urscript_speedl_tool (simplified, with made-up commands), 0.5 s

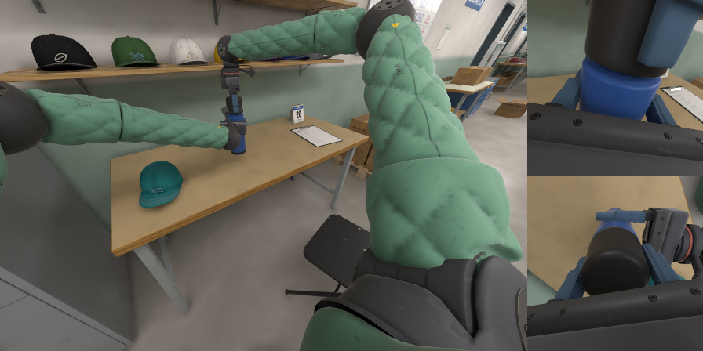R -130 215 815, 1 100 0, 26 0 -96, 72. L -130 281 834, 0 0 100, 100 0 0, 72. Camera 507, 0 59 81, 100 0 0

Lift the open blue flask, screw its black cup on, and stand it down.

right: speedl(in_tool([-0.002, 0.002, 0.001, 0.01, 0.01, 1.94]), a=5)
right: rq_move(110)
left: speedl(in_tool([0.000, -0.004, -0.001, 0.20, 0.01, 0.01]), a=5)
left: rq_move(111)
